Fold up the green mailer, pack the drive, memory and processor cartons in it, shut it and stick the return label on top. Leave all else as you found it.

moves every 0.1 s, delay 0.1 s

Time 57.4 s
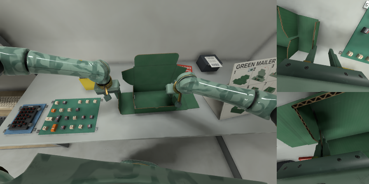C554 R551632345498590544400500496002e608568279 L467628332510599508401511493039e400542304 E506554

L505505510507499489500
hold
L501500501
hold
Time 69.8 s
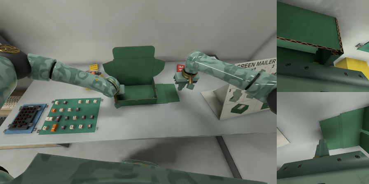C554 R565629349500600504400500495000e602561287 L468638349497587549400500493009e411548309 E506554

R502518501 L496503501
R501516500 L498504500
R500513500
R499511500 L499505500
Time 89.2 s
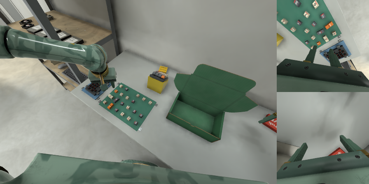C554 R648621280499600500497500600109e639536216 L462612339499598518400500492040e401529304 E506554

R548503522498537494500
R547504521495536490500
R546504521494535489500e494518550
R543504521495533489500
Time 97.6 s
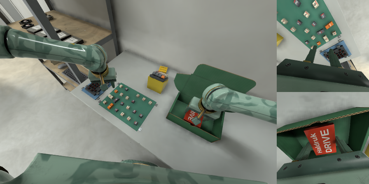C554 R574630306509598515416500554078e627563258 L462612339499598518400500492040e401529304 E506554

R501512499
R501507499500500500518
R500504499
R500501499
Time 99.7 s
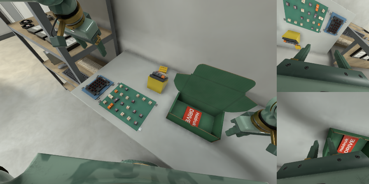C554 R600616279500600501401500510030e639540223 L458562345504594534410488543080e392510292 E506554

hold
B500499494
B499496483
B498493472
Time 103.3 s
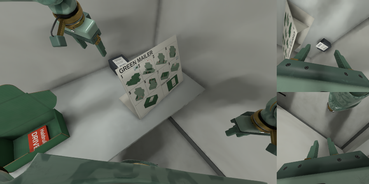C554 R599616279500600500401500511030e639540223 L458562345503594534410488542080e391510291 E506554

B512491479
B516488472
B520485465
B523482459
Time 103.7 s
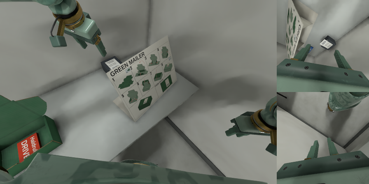C554 R600616279500600500401500511030e639540223 L458562345504594534410488542080e392510292 E506554

B525480455
B527479452
B528478451
B528478451
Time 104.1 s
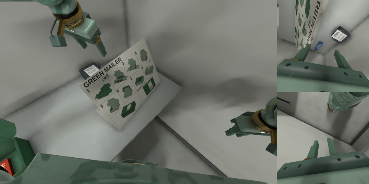C554 R600616279500600500401500511030e639540223 L458562345504594534410488542080e392510292 E506554

B527479452
B525480454
B522482459
B520484465
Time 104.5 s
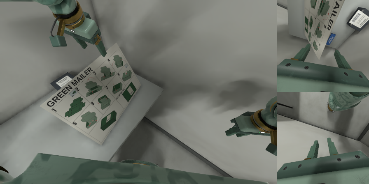C554 R600616279500600500401500511030e639540223 L458562345504594534410488542080e392510291 E506554

B517487472
B512491479
B507495487
hold
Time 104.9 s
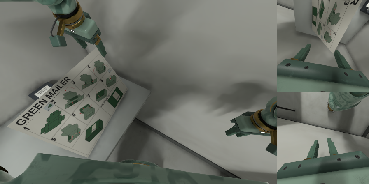C554 R599616279500600500401500511030e639540222 L458562345504594534410488542080e391510291 E506554

hold
hold
hold
L497500501
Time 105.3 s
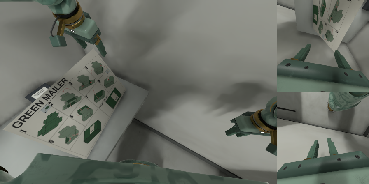C554 R600616279500600500401500511030e640540223 L458562345504594534410488542080e392510292 E506554

L478499506500500498500
L458499513500500496500
L449501515500501495500
L449501516500501496500
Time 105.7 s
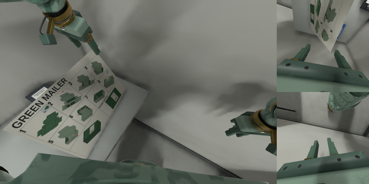C554 R599616279500600500401500511030e639540223 L449562348507594534410491542080e385514287 E506554

L452502516500500496500
L455505515500500496500
L460512514501500497500
L466521513501500498500
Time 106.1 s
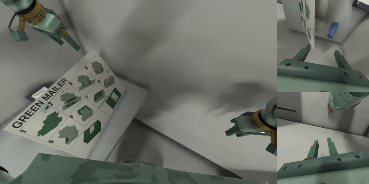C554 R600616279500600500401500511030e639540223 L428563355514593533410498543080e376522279 E506554

L474530512500500499500
L482537511
L488545511e500510503
L491550510
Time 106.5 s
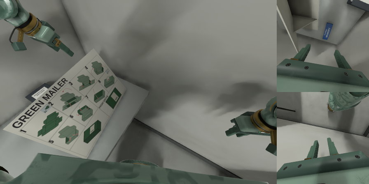C554 R600616279500600500401500511030e639540223 L416576360516593533410500544080e374529277 E506554

L494551509
L496552509
L499552510
L501552510
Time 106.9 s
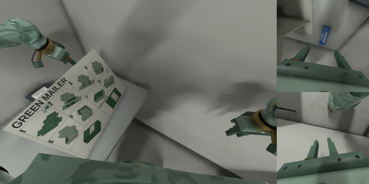C554 R600616279500600500401500511030e639540223 L412599365516593533410500544080e376534280 E506554

L503553510
L504549510
L504530506
hold
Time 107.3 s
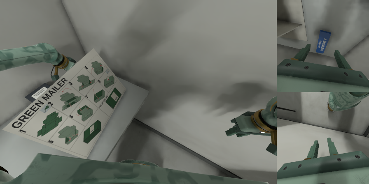C554 R600616279500600500401500511030e639540223 L413622369516593533410500544080e381543287 E506554

hold
hold
hold
hold
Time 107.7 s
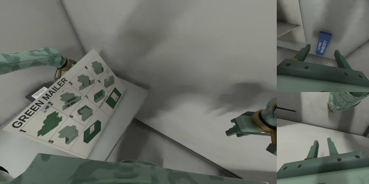C554 R600616279500600500401500511030e639540223 L413624370516593534410500544080e382544288 E506554

L501500500
L502499500
hold
hold
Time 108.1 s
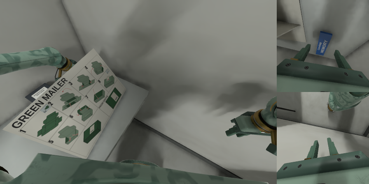C554 R600616279500600500401500511030e639540223 L414624370516593534410500544080e382544288 E506554

L500500500
hold
L501509503500500500497e505501505
L504525508500501500500e514510513
L505531511
L504527509
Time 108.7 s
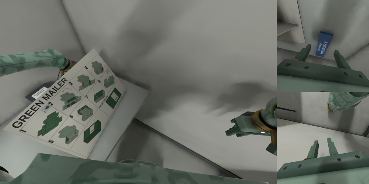C554 R600616279500600500401500511030e639540223 L415629372517593533410500544077e385546292 E506554

L503518506501500500497
L502511504
L501506502500500500463
L500502501500500500500
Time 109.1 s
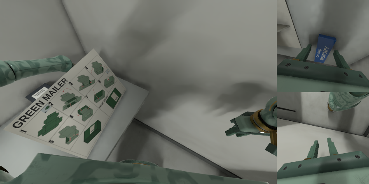C554 R600616279500600500401500511030e639540223 L416639375517593533411500545074e390552295 E506554

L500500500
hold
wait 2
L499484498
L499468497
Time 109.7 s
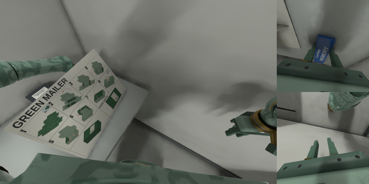C554 R600616279500600500401500511030e639540223 L416639375517593533411500545046e391553295 E506554

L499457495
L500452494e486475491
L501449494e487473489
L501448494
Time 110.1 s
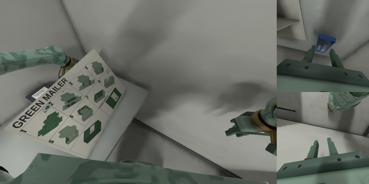C554 R600616279500600500401500511030e639540223 L416622374517593534411500545048e384543291 E506554

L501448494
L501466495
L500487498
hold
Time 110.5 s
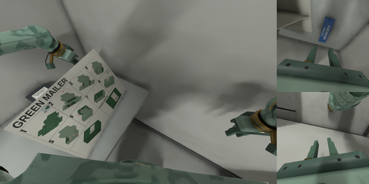C554 R600616279500600500401500511030e639540223 L416603371517593534411500545037e380536287 E506554

hold
L500502500500500500514
L500516502497501502500
L500531504493502504527
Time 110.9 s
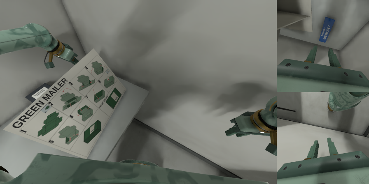C554 R600616279500600500401500511030e639540223 L416603371517593534411500545039e380535287 E506554

L501538505492503504500
L500538505492503504514
L500538505492503504500
L500535504493502504500
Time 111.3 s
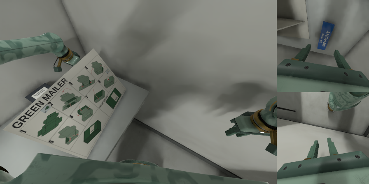C554 R600616279500600500401500511030e639540223 L417618373512597522412500548080e389541295 E506554

L500521503496501503500
L500506501
hold
hold
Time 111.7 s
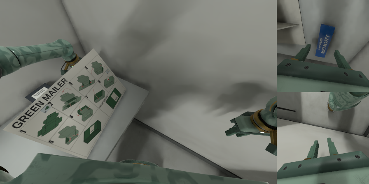C554 R600616279500600500401500511030e639540223 L417628375509599514414501550080e396547300 E506554

hold
hold
L499499500
L498499500
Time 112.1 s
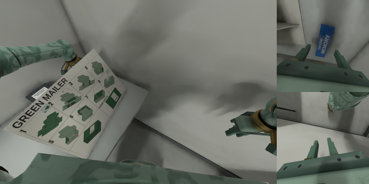C554 R600616279500600500401500511030e639540223 L417628375509598515414500550080e396547300 E506554

hold
hold
hold
L500510501
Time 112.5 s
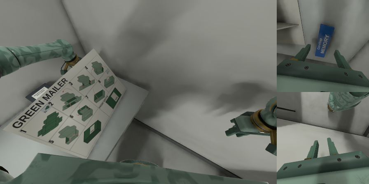C554 R600616279500600500401500511030e639540223 L416628375509598515414500550080e396547300 E506554

L500521503500500500496
L501524503
L502521503
L501515502
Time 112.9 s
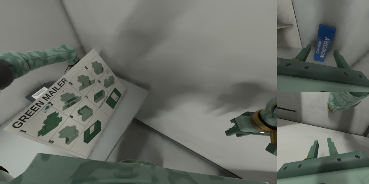C554 R600616279500600500401500511030e639540223 L417636376509599515414501550076e399552302 E506554

L500509501501500500462
hold
L500501500
hold
hold
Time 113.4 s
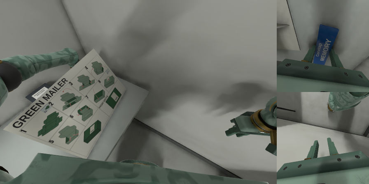C554 R600616279500600500401500511030e639540223 L417640377509598515414500550046e402555303 E506554

hold
L499485499e493486500
L499468497
L500456495
L500452494499500500500
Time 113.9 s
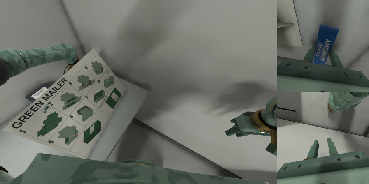C554 R600616279500600500401500511030e639540223 L417631376509598516414500550046e398549302 E506554

L501449494
L502447493
L501446493e489472491
L501446493
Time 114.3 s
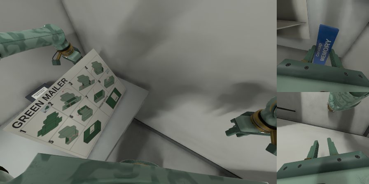C554 R600616279500600500401500511030e639540223 L417608373509598516414500550046e391538298 E506554

L501446493
L501447493
L501446493
L502446493
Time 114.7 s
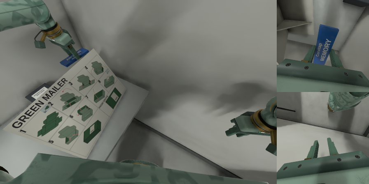C554 R600616279500600500401500511030e639540223 L417585371509598515414500550046e388528294 E506554

L505450492e502477496
L509455491e503476495
L516463488499503501500e504481497
L524472484498507501500e505485499
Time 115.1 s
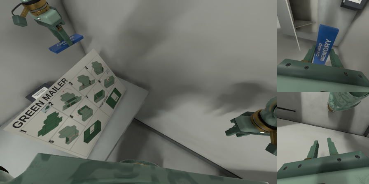C554 R600616279500600500401500511030e639540223 L420565367509598515414500551046e388518292 E506554

L533483480498510502500
L541491477498512502500
L545496476497512502500
L546498475497512503500
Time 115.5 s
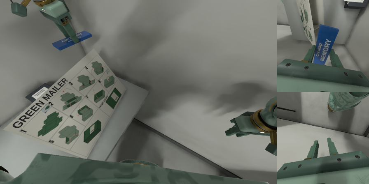C554 R600616279500600500401500511030e639540223 L435559358507599511423499563046e390513292 E506554

L547499474497513503500
L547499474497513502500
L547500475497512502500
L547500475498512502500
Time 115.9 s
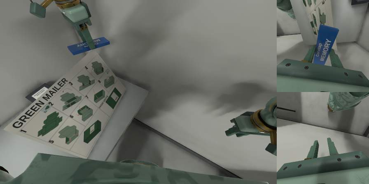C554 R600616279500600500401500511030e639540223 L456559347504600506436498577046e397509296 E506554

L547499475498513502500
L547498475497513502500
L546499475497512502500
L543500477498511502500
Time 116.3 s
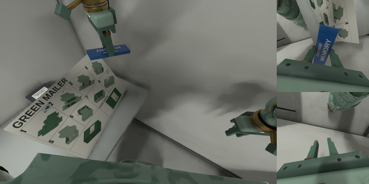C554 R600616279500600500401500511030e639540223 L477558336501600502452499588046e409505301 E506554

L526500485499507501500
L508499495
hold
L499500500
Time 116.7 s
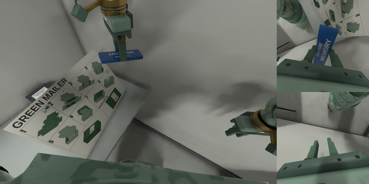C554 R600616279500600500401500511030e639540223 L486558331500600500459500591046e419502304 E506554

hold
B496502503
B489507507
B481512512
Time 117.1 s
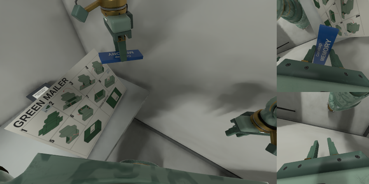C554 R599616279500600500401500511030e639540223 L486559331499600500459500591046e418502304 E506554

B473516517
B466520521
B460523524
B456525527
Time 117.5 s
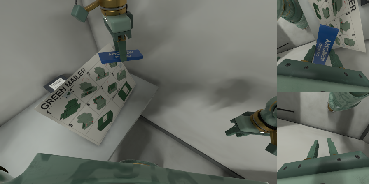C554 R599616279500600500401500511030e641540223 L486559331500600500459500591046e421503306 E506554

B452527530
L499499499 B449529532
B449530532
B449529532
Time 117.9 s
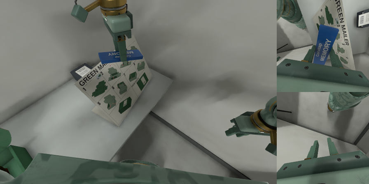C554 R600616279500600500401500511030e641540224 L486559331500600500459500591046e422503307 E506554

B451528531
B454527528
B459524525
B464521522
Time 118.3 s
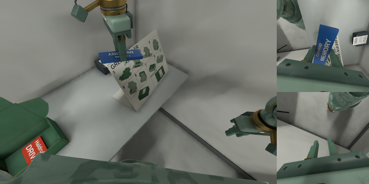C554 R600616279500600500401500511030e641540224 L486559331500600500459500591046e421503307 E506554

B471517519
B478513514
B486509509
B494504504
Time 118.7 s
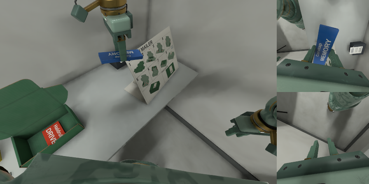C554 R600616280500600500401500511030e640540224 L486559331500600500459500591046e420503305 E506554

B496504507
B493511517
B489519529
L494499498500500499500 B484526541
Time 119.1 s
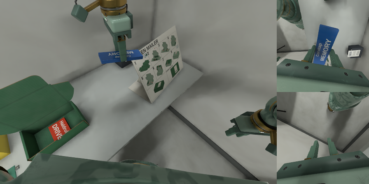C554 R599617279500600500401500511030e639540222 L486559331499600500459500591046e419502305 E506554

B480532551
B477537558
B474539563
B473540565
